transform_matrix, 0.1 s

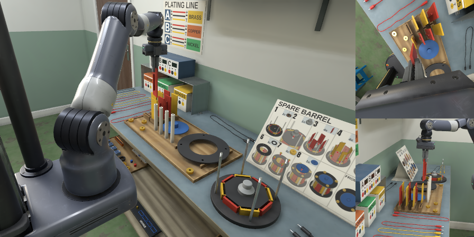R 528 375 324, 1 1 -100, 98 -19 0, 5. Base. Camera -71 -551 605, 57 69 -45, 79 -62 4
matrix: 0.190 0.982 0.006 0.528 0.982 -0.190 0.012 0.375 0.013 0.003 -1.000 0.324; gripper: 0.005
base: 0.000 0.000 0.000

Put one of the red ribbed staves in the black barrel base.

matrix: 0.316 0.949 0.006 0.525 0.949 -0.316 0.002 0.309 0.004 0.005 -1.000 0.327; gripper: 0.000
